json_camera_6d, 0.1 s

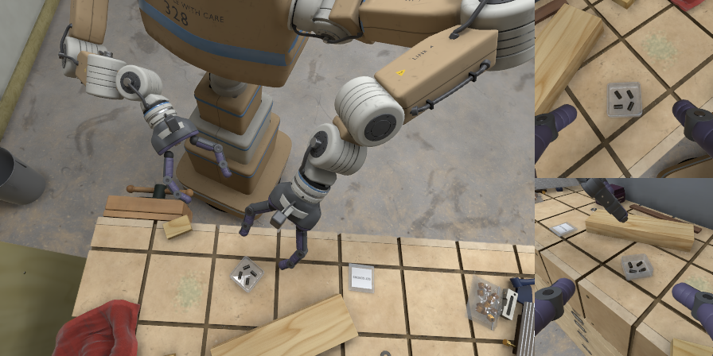R -126 13 610, 53 84 11, -80 54 -26, 80, tips 0 -48 146, 0 48 146. L -5 130 561, -45 73 51, -77 -61 18, 79, tips 0 48 146, 0 -47 147. Camera 733, 6 -35 -93
{"right": {"position": [-0.126, 0.013, 0.610], "rotation": [0.274, -0.053, -0.960, -0.801, 0.540, -0.259], "gripper": 0.080, "thumb": [0.000, -0.048, 0.146], "index": [0.000, 0.048, 0.146]}, "left": {"position": [-0.005, 0.130, 0.561], "rotation": [-0.444, 0.316, -0.839, -0.773, -0.609, 0.180], "gripper": 0.079, "thumb": [0.000, 0.048, 0.146], "index": [0.000, -0.047, 0.147]}}

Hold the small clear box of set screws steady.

{"right": {"position": [-0.127, 0.021, 0.629], "rotation": [0.274, -0.053, -0.960, -0.801, 0.540, -0.259], "gripper": 0.080, "thumb": [0.000, -0.048, 0.146], "index": [0.000, 0.048, 0.146]}, "left": {"position": [-0.006, 0.137, 0.580], "rotation": [-0.444, 0.316, -0.839, -0.772, -0.609, 0.179], "gripper": 0.079, "thumb": [0.000, 0.048, 0.146], "index": [0.000, -0.047, 0.147]}}
